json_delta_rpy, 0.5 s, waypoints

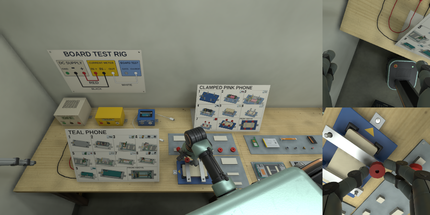R 371 -262 58, 0 0 -100, 94 34 0, 23, tips 0 -20 145, 12 20 146, -12 20 146. L 466 408 309, 17 0 -98, 0 -100 0, 126, tips 0 75 145, 12 -74 147, -12 -74 147. Base. Head -20 49. Camera 126 -25 833, 61 -22 -76, -34 -94 0

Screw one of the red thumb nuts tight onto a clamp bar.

{"right": {"position": {"x": 1.5, "y": -0.8, "z": -0.1}, "rotation": {"roll": 0.0, "pitch": 0.1, "yaw": 65.8}, "thumb": {"thumb_x": 0.0, "thumb_y": -1.0, "thumb_z": 0.0}, "index": {"index_x": 0.0, "index_y": -0.2, "index_z": -0.1}, "middle": {"middle_x": 0.0, "middle_y": -0.2, "middle_z": -0.1}}, "left": {"position": {"x": 0.4, "y": -0.3, "z": 0.0}, "rotation": {"roll": 0.3, "pitch": 0.1, "yaw": 0.0}}, "base": {"forward": 0.1, "left": 0.2, "turn_left": 0.0}, "head": {"pan": 0.1, "tilt": 0.1}}
